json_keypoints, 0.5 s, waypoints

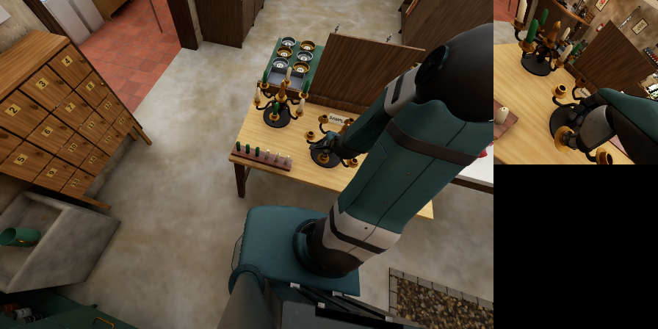R 444 -61 194, -3 0 -100, 98 -19 -3, 25, tips 16 28 124, 23 67 125, 6 68 125. Base. Camera 0 183 886, 43 8 -90, 17 -98 0
{"arm": {"points": [447.5, -61.7, 314.4, 422.4, -57.0, 195.0, 466.2, -65.6, 193.8], "thumb": [15.5, 28.0, 123.8], "index": [23.4, 67.3, 125.0], "middle": [6.4, 68.2, 124.8]}, "base": [0.0, 0.0, 0.000]}

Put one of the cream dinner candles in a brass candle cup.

{"arm": {"points": [452.5, 46.4, 286.2, 425.6, 44.0, 166.8, 473.9, 47.7, 165.6], "thumb": [15.5, 25.0, 123.8], "index": [23.4, 68.3, 125.0], "middle": [6.4, 69.2, 124.8]}}
